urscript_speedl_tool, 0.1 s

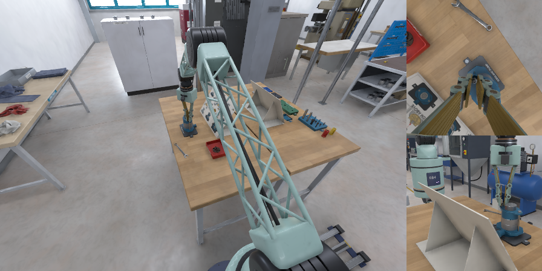R -111 703 992, 0 100 0, -90 0 43, 12. Camera 858, 0 66 75, 100 0 0

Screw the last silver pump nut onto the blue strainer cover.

speedl(in_tool([0.000, 0.000, 0.000, 0.03, -0.02, 1.54]), a=5)
rq_move(243)
